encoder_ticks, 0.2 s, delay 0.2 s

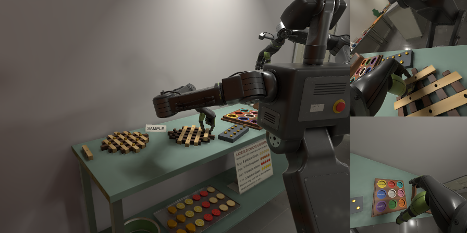R joints 117 36 -84 109 -98 93 -108, 463 -103 328, 1 0 -100, 100 0 1, 96, tips 15 -12 123, 21 106 124, 4 106 125, -13 107 122, -28 104 102. L joints 58 59 -65 100 110 -85 -77, 376 236 37, -6 3 -100, 41 91 0, 6, tips 15 -33 124, 16 -62 125, 7 -45 62, -10 -43 56, -22 -42 51. Torso joints 416. Base. Camera -663 638 484, 92 -21 -32, -22 -98 0
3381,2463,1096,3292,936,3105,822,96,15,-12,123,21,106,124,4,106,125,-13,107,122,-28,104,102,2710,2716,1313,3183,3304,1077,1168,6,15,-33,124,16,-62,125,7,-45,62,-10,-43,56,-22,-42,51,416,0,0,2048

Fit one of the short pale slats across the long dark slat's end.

3381,2463,1095,3292,936,3105,821,96,15,-12,123,21,106,124,4,106,125,-13,107,122,-28,104,102,2706,2713,1312,3180,3301,1080,1165,0,15,-40,122,16,-55,123,7,-45,62,-10,-44,55,-21,-42,51,416,0,0,2048
